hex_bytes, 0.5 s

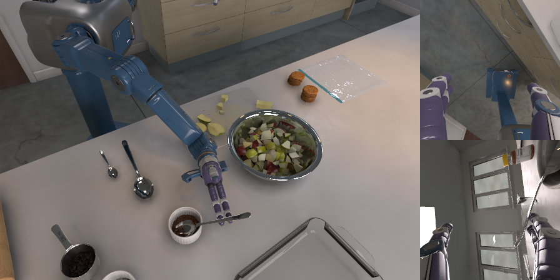R 35 608 343, 21 -26 -94, 19 96 -22, 126, tips 0 -75 145, 12 75 147, -12 74 147. L 48 474 1250, 0 100 0, -23 0 -97, 126, tips 0 75 145, 12 -74 147, -12 -74 147. Camera 736, 1 75 66, 100 -1 0

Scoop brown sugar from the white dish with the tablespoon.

7CE8798257217CD72B000800800800800800800800800800800800800800800800000800800800800800800800800800
